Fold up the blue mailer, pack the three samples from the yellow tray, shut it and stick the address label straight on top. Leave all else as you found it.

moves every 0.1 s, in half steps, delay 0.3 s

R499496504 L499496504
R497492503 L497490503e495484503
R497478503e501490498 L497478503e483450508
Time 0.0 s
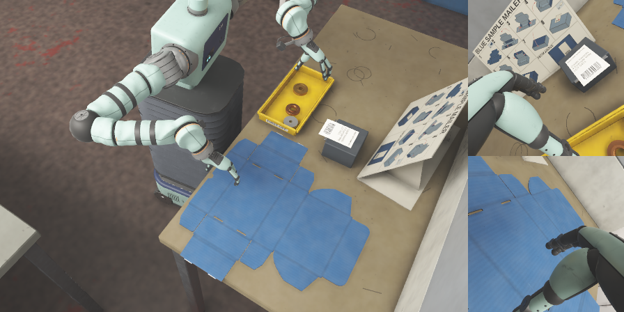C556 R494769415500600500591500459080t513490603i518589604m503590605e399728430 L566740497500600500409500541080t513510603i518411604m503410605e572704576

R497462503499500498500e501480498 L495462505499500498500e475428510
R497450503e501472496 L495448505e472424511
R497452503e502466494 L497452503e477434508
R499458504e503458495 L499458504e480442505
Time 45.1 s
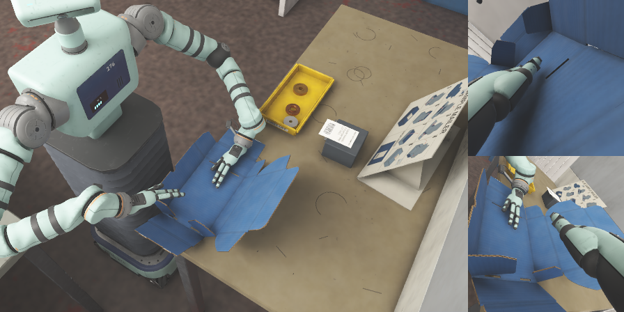C556 R450758383518598509590480539023t547587562i522618585m504629585e356726340 L496802437479595477541530586026t546413562i523379581m504370584e489753531

hold
Li500501500
hold
R503498503 Li500502501
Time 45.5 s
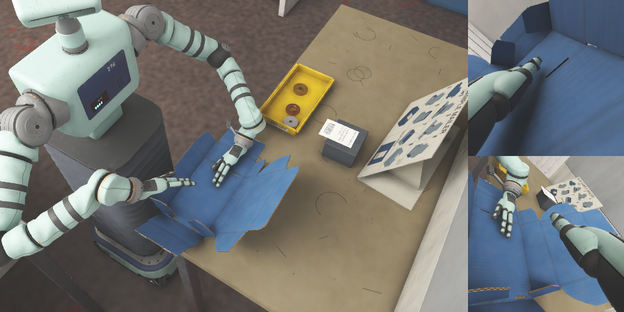C556 R455756389519598508591479535023t547587562i522618585m504629585e364730340 L496802437479595477541530586026t546413562i522378580m504370584e489753531

Li500502502
R501498502 Li500502502
Li500503503
R499498502 Li500502502
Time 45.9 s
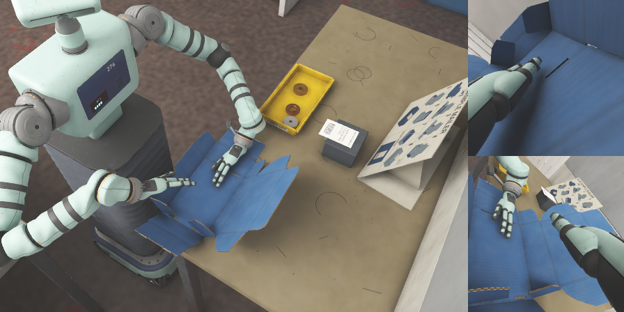C556 R455756389520598508591479535023t547587562i522618585m504629585e365731340 L496802438479595477541530586026t546413562i522379580m504370584e489753531

Li500503503
Rt503498501i500501498
Rt516484510i499495505m500495505
Rt518460525i497484513m500483513
Rt500436537i496476516m500470517 Li500502503
Rt464423534i497478513m500469514
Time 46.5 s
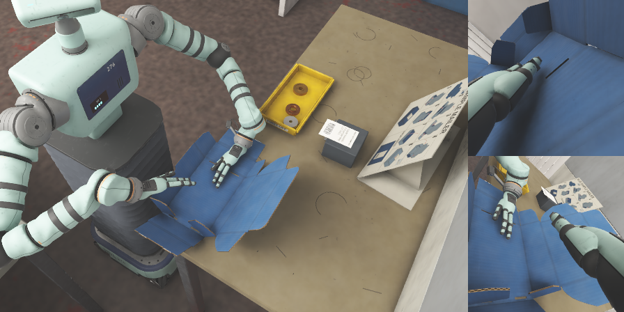C556 R455756389520598508591479535024t548586563i522617585m504629586e364731340 L496802437479595477541530586025t546413562i522380581m504370584e489753531

Rt451437519 Li500502503
Rt464462505m499489503 Li500503504
Rt484482497
Rt491493498 Li500502503
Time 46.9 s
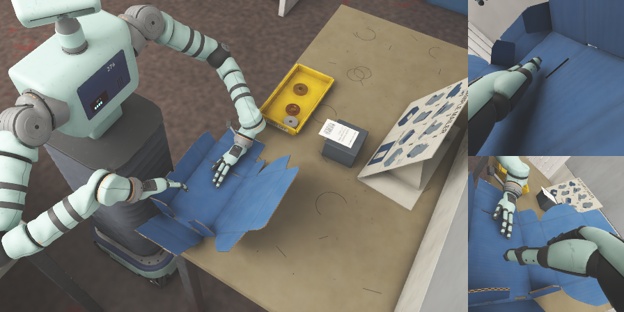C556 R455756389520598508591479535065t544516604i518591604m504597604e364731340 L496802437479595477541530586025t546413562i523380581m504370584e489753531

R513502514498504508500m500499500
R536510535494510521500 Li500502502
R552516547490512530500 Li500504504m499532523
R557516550489512534500
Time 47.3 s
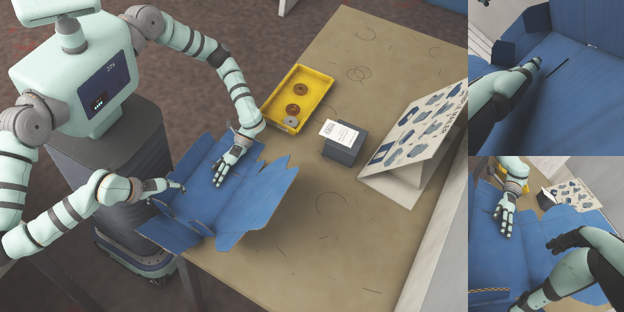C556 R456756390519598508591480535080t516490604i518589604m503590606e364731340 L496802438479595477541530586025t546413562i523379581m504370584e489753531

R552524547490512530500 Li500502502
R541544540491510525500
R526562528493508517500
R511576513
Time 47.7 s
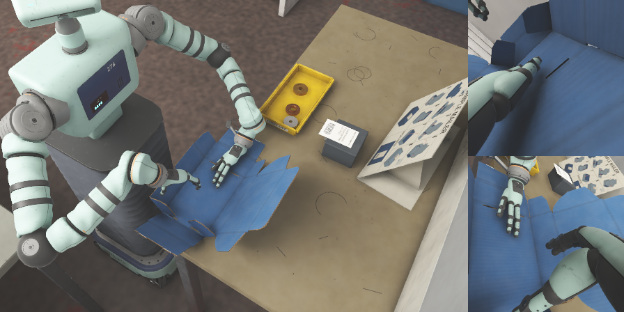C556 R466761399497600500596503527080t513490603i518589604m503590605e389731341 L496802437479595477541530586025t546413562i523380581m504370584e489753531

R501578502e480558522
R498574499
R500564500 Li499503503m498532523
R500548500
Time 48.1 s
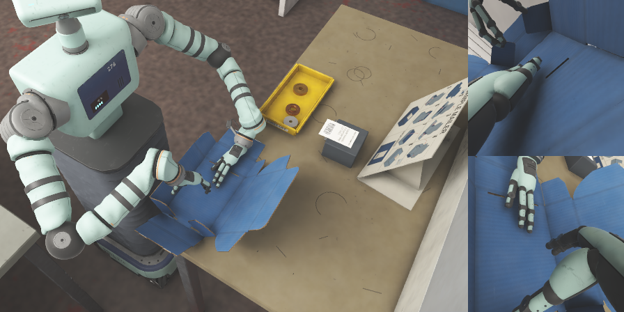C556 R470776404486599497596514522080t513490603i518589604m503590605e402736348 L496802438479595477541530586025t546413562i523379581m504370584e489753531

R499530502
R499512502
R498510499
Li500503503
